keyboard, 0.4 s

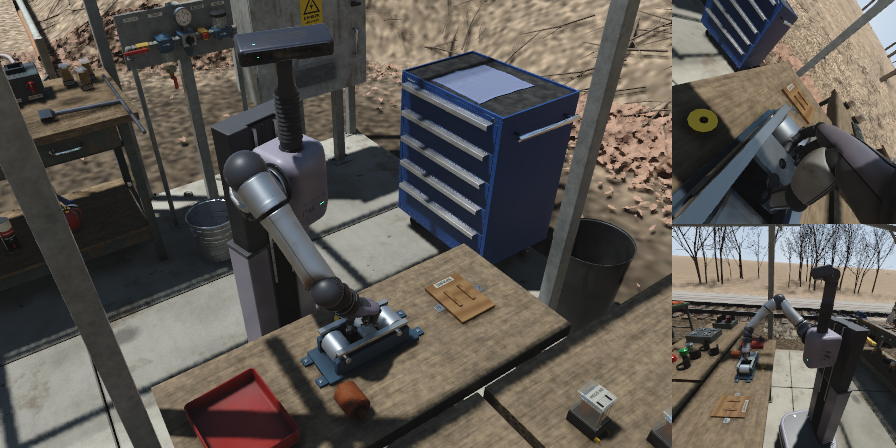R 23 942 873, -1 100 -1, 86 1 51, 20, tips 14 16 91, 15 59 92, 5 38 53, -9 36 47. Base. Camera 1870, -3 59 81, 100 4 0

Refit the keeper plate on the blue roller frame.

> f10 w1 x15
